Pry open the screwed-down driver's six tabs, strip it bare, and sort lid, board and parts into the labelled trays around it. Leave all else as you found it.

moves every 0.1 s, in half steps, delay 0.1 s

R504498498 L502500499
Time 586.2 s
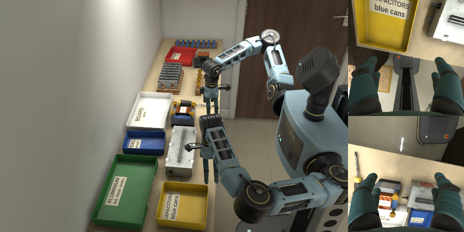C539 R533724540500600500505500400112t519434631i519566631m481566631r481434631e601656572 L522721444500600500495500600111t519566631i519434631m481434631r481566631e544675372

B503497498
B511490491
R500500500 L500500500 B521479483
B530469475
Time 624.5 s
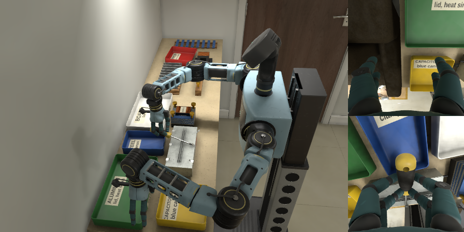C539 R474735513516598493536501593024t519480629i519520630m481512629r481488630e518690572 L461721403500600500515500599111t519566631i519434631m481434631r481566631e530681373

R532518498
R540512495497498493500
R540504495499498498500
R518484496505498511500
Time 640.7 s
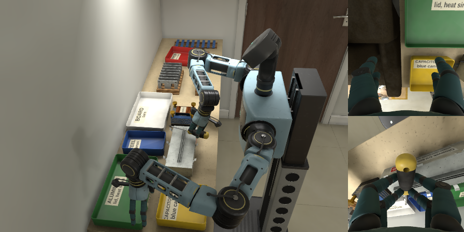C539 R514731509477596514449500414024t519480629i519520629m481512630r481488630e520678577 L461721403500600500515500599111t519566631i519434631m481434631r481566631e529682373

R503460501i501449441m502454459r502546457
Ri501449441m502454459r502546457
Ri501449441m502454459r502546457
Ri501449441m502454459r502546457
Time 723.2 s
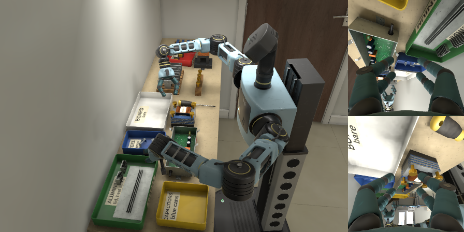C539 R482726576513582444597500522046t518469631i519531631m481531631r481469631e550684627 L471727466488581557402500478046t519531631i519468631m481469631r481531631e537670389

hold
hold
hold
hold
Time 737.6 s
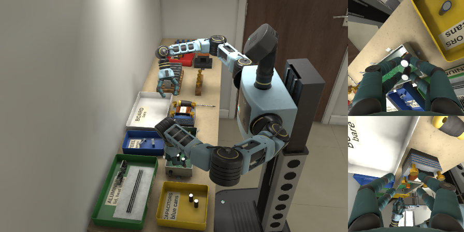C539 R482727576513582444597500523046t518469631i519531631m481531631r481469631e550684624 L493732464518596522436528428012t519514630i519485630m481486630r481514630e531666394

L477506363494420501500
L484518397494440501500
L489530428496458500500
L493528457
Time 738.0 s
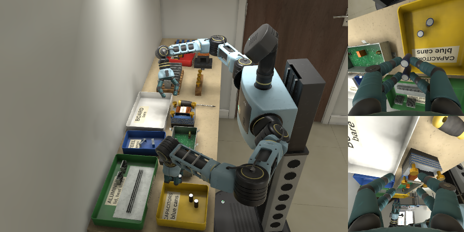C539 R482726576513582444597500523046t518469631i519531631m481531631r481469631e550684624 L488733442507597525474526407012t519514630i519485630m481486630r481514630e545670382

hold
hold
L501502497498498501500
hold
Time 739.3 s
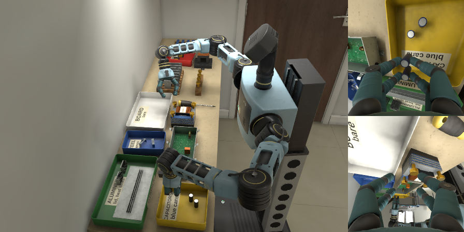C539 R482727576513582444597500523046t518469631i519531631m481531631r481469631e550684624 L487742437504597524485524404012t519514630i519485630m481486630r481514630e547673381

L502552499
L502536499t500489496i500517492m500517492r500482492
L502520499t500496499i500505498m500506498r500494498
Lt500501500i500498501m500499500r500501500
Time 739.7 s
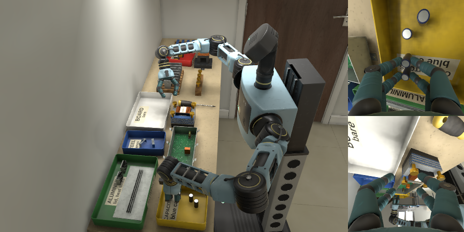C539 R482727576513582444597500523046t518469631i519531631m481531631r481469631e550684624 L487751437504597524486524404012t519515631i519486629m481486630r481514631e545677381

Lt500503500i500496501m500497500r500503500
Lt500503499i500496500m500496500r500503499
hold
Li500499500r500502500
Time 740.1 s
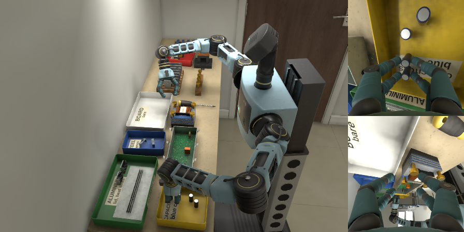C539 R482727576513582444597500523046t518469631i519531631m481531631r481469631e550684624 L487753437504597524486524404019t519518631i519483630m481483630r481518631e545677381

Lt500502501i500499501m500498501r500502501
Li500498501r500502501
hold
Lt500501500m500499500r500501500
hold
Li500499500
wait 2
R508498488504502500500t500512500i500488500m500488500r500512500 L502480499
R514498474508504498500t500506499i500491499m500491499r500509499 L502458499
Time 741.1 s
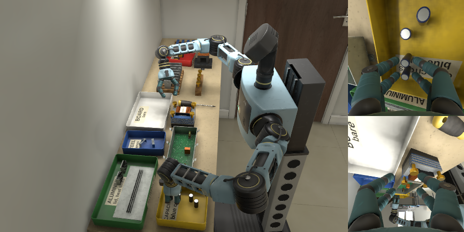C539 R482727576513582444597500523046t518469631i519531631m481531631r481469631e550684624 L487753437504597524486524404025t519521631i519479631m481479631r481521631e545677381

R528498445518508496500t500521493i500468488m500468488r500532488 L502424499
R538498416528514494500t500505500i500495500m500495500r500505500 L503402501
R553496381540518491500t500510497i500486495m500486495r500514495 L502400499
R565496354549522486500t500521490i500472483m500472483r500528483 L502416499
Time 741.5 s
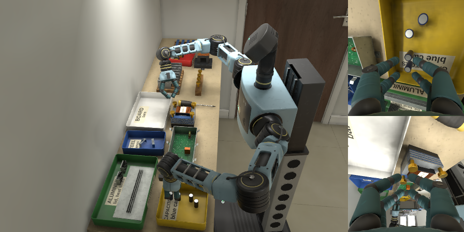C539 R485727570512586450598497519008t518485628i519510627m481510627r481491627e550683624 L487744437503597524486524404025t519521631i519479631m481479631r481521631e547675381

R573496334554524484500t500496502i500508503m500508503r500492503 L502446499
R576498326555526481500e372462418
R573500334553526480500r500486505e364458395
R567508350546526481500e372460380
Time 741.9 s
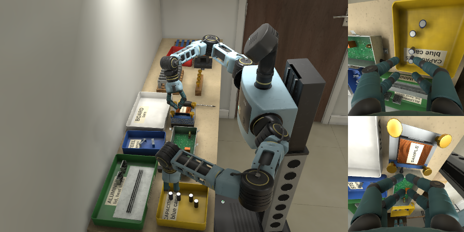C539 R494726546516595474599485505010t518485630i519511628m481512629r481488629e537680618 L487733437504597524486524404026t519521631i519479631m481479631r481521631e548673380

R557530379538520482500i500503501r500497501e396474385
R546558408526516486500e423498404 Le497494503
R530588442517510490500
R517608470
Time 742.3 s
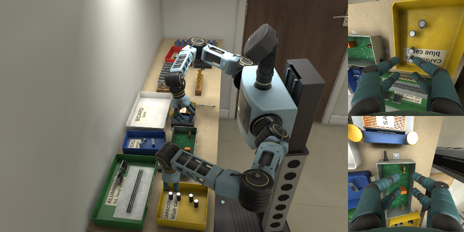C539 R503730526523597494597476489022t518481631i519519631m481519631r481481631e519675601 L487733436504597524486524404026t519521631i519479631m481479631r481521631e548673381

R508606490
R505592497
R503568501
R503544501t500505500i500496500m500496500r500505500
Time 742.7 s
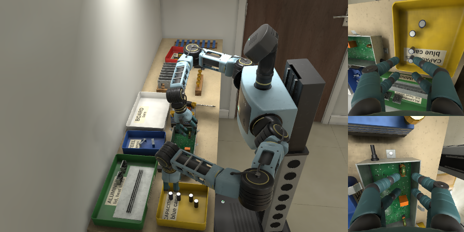C539 R505746522526597497596474486022t518481631i519519631m481519631r481481631e515681596 L487733437504597524486524404026t519521631i519479631m481479631r481521631e548672381

R503524501
Rt500505500i500496500m500496500r500505500
Rt500505500i500496500m500496500r500505500
Rt501505500i500496500m500496500r500505500
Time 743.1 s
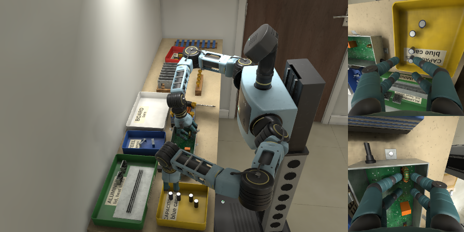C539 R505752522525597497596474486014t518486631i519516631m481516631r481485631e514684596 L487733437504597524486524404026t519521631i519479631m481479631r481521631e548672381

Rt501500500i500496500m500496500r500505500
Ri500501500m500496500r500505500
Rm500496500r500505500
Ri500501500m500496500r500505500
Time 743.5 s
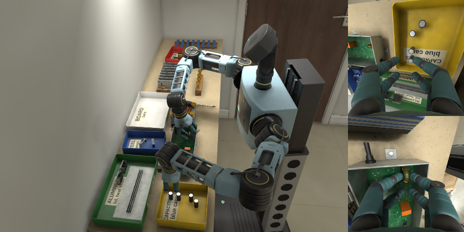C539 R505752522525597497596474486011t519486631i519514631m481511631r481491631e514684596 L487733437504597524486524404026t519521631i519479631m481479631r481521631e548672381

R501500502m500496500
Rm500495500
Rt500509497i500487495m500488495r500512494
Rt500526486i500463476m500465474r500536473
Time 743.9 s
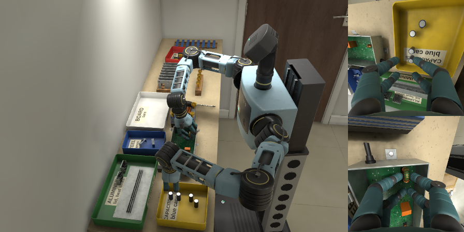C539 R505752522525597497596474486012t519486631i519515631m481508631r481494632e514684596 L487733437504597524486524404026t519521631i519479631m481479631r481521631e548672381

Rt500537472i500451452m500454449r500547447
Rt499538467i500450443m500453440r500547438
Rt499537468m500454441
Rt500536470m500454442r500547439
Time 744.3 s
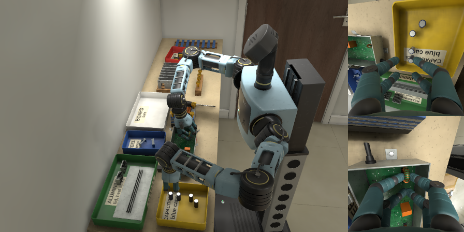C539 R505752522525597496596475486005t518491629i519512630m481505630r481497630e514684596 L486733437504597524486524404026t519521631i519479631m481479631r481521631e548672381

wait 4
L503498503
hold
hold
L503498503
hold
hold
R503492501 L505498511500510500500t500497500i500505499m500505499r500495499
R503486501 L507498521500522500500t500488496i500518493m500518493r500482493
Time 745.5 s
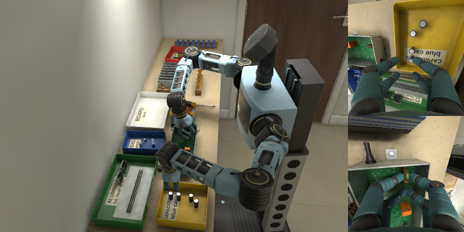C539 R505752522525597496596475486005t519491629i519512630m481505630r481496630e514684596 L487733437504597524485524404025t519521631i519479631m481479631r481521631e548672381

R503476501 L513498542500546500500t500494498i500509497m500509497r500491497
R503460501 L519498566500568500500t500502501i500496502m500496502r500504502
R503436501t499535472i500450442 L527498593501598502500
R501412502 L531500616502620499500m500492503r500508503
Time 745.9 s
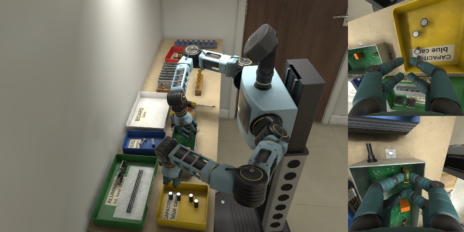C539 R505748522525597496596475486004t519491629i519512630m481505630r481496630e515683596 L489733443510597522462524411014t519516630i519486629m481486629r481514629e544671383

R503388507499502498500 L533500630502636499500
R508378516499506498500 L537500637503644497500e394482604
R517392541499514498500 L537498633504638498500
R526414565500520500500 L536500620504624498500
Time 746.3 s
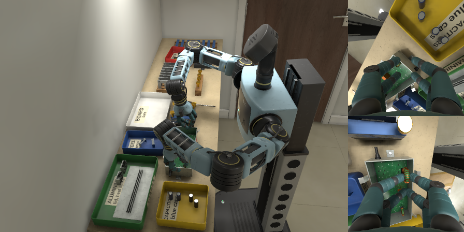C539 R506732523525597496595474484004t518491629i519512630m481505630r481496630e516677597 L494733463523597510413525457021t519519631i519481631m481481631r481519631e529668395

R535446590500528500500 L531508596502600499500
R537472600502530499500 L524522571502574499500
R534488588501528497500 L516552543502546499500
R526496565501522497500 L508580523502524499500
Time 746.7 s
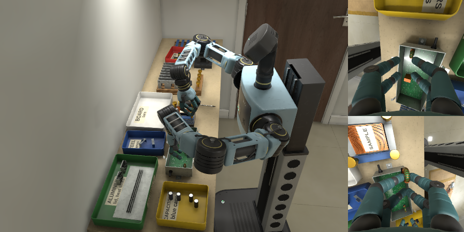C539 R510723536524597492592475471004t518491629i519512630m481505630r481496630e526674609 L498735477526597498404526508021t519519631i519481631m481481631r481519631e518667410

R517500536 L503590507
L503582501
R505500506 L504562498
Rt501535472i500450441 L504542498t500495500i500506500m500505500r500495500
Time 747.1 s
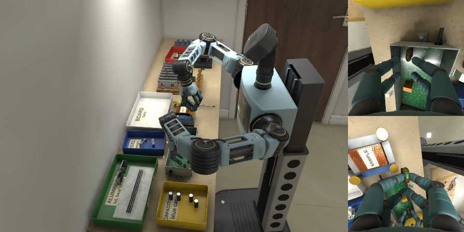C539 R513723542524596490590474464004t518491629i519512630m481505630r481496630e534676616 L499748479526596496405527515021t519519631i519481631m481481631r481519631e515673414

hold
L502510499t500495500i500506500m500505500r500494500
Lt500495500i500506500m500505500r500494500
Lt499500500i500506500m500505500r500494500
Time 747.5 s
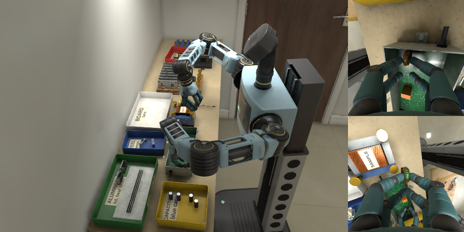C539 R513723543524596490590474464004t519491629i519512630m481505630r481496630e534676616 L499752479526596496405526515011t519514631i519486631m481486631r481514631e514675414

Lt500501500i500501500m500505500r500494500
Lm500505500r500494500
Li500500499m500505500r500495500
Lt500499499i500504498m500501499r500499499
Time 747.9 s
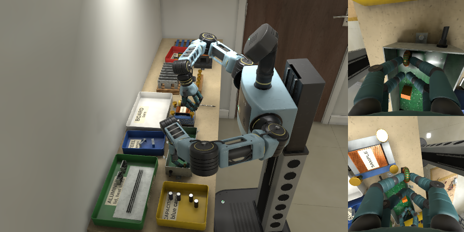C539 R513723543525596490590474464004t519491629i519512630m481505630r481496630e534676616 L499752479526597496405526514011t519514631i519487632m481491631r481507631e514675414

Lt500482491i500529484m500524485r500476484
Lt500468479i500547461m500542462r500458461
Lt500461468i500551440m500547442r500453441
Lt500462469m500546443r500454442
Rt500535473i500451440 Lt500463471r500455443
hold
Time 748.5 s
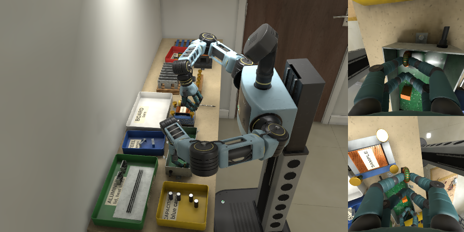C539 R513723543525596490590474464004t519491629i519512630m481505630r481496630e534676616 L499752479526597497405526514004t519510629i519490631m481495629r481503629e514676414

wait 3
L501496497
hold
L500496496
hold
hold
R509498485501494502500e490492492 L501492497
